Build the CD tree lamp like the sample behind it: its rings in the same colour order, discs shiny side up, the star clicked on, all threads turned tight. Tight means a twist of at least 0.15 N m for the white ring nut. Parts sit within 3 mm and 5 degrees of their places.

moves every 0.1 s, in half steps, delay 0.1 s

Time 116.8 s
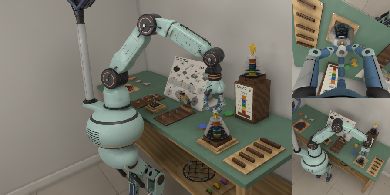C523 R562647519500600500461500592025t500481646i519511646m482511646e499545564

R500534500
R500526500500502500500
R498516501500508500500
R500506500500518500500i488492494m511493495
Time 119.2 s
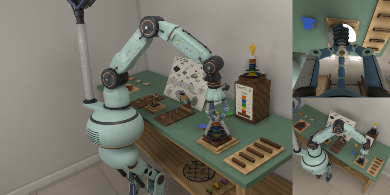C523 R561655519500600499488499401025t500481646i520511646m483511646e501547563

R501504502500612500500
R501504502500612500500
R501502502499612498500i486493493m510491494
R501502502499612498500
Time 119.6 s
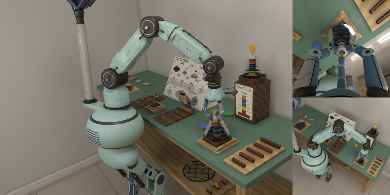C523 R561655519500600500425499434025t500481646i520511646m483511646e501547563

R500504500500612500500
R500502500500608500500
R500502500500588500500
R501502502499562498500
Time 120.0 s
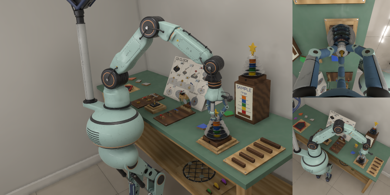C523 R561655519500600499402500518025t500480646i520510645m483510646e501547562

R501502502500534500500
hold
hold
R500500500
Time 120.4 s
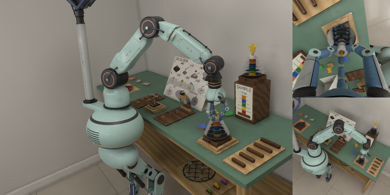C523 R561655519500600500407500538025t500480646i520510645m483510646e501548562

hold
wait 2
R501502502500496500500t501509496i489495495m508493496
R499502503500490500500t500504498i495498498m503497498
R499502503500480500500t500499500i501500500m499500500
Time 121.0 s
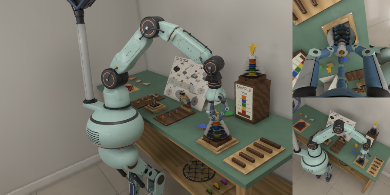C523 R561655519500600500407500536025t500480646i520511646m483510646e501548562

R499502503500464500500t500497500i502501500m498502500
R501500502501434502500t500497500i503502500m497502500
R500500500501404502500i502501500
R502500499501390502500t500499500
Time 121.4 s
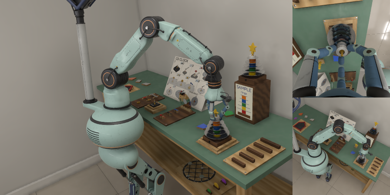C523 R561655519500600500401500487033t500477646i523513646m480512646e501548563

R500498500500390500500t500498500
R500498500500390500500t500498500i499500500m499501500
R499500498501390502500t500498500
R500500500501388502500m498501501
